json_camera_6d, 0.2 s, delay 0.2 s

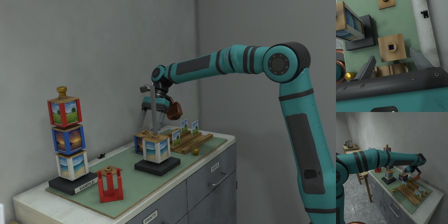R -77 58 1363, -25 95 -20, -82 -10 56, 86. Camera 520, -6 -96 -26
{"arm": {"position": [-0.077, 0.058, 1.363], "rotation": [-0.512, -0.309, -0.802, -0.821, -0.101, 0.563], "gripper": 0.086}}

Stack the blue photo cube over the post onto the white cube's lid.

{"arm": {"position": [-0.075, 0.060, 1.366], "rotation": [-0.519, -0.354, -0.778, -0.803, -0.111, 0.586], "gripper": 0.086}}
